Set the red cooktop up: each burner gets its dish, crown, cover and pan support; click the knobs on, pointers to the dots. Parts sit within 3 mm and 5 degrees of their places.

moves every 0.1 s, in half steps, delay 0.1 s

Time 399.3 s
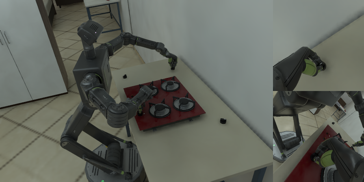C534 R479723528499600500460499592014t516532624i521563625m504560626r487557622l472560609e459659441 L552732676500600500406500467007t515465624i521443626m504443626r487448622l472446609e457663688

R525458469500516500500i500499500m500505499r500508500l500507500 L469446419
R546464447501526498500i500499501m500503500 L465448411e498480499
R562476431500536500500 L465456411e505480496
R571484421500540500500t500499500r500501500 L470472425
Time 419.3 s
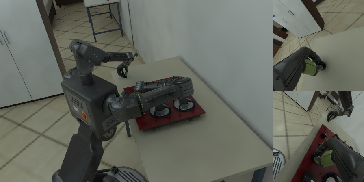C534 R474727546498600501474499597007t515535624i521556626m504557625r487550622l472552609e539654476 L447739670499600500576500435008t515463624i520441625m504441625r487447622l472444609e409664609

R500494497
hold
Rt501513496i499492497m500496498
R500492497t500504499i500497499m500498499 L500488493500504500500
R500490497t500499500i500501500m500501500r500501500l500501500 L501478488500508500500e489478505
R500482497t500497500i500503500m500503500r500504500l500504500 L502472480500518500500
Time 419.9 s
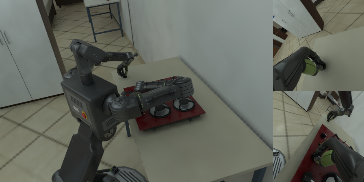C534 R474726546498600501474499597009t514533625i521557626m504558626r487550622l472552609e539653476 L448737670499600500574500433008t515463624i520441625m504441625r487447622l472444609e408662609

R501472496t500495500i500505500m500505500r500506500l500506500 L506472467500530500500
R511464488t500494500i500508500m500507500r500512500l500512500 L507474456502542501500
R528456481t500497500m500505500r500513500l500510500 L508476447501550498500
R552456468t501487500i500515499m500514500r501516500l501515500 L512476442501556498500e440468504
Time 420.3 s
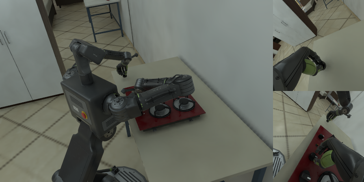C534 R477718544498600501474499597022t514528624i521565626m504565625r487561622l472563609e540647471 L449732661500600500552500415008t515463624i520441625m504441625r487447622l472444609e396655611

R573462456t501481500i500520499m500520500r501519500l500521500e505464400 L513476438500558500500e447470499
R585470450l499519500e501476385 L514478436499558502500e443488501
R590474449r500513500l500512499e494490385 L511480439500558500500e442504503
R589482451500500500500e490506394 L510482441500558500500
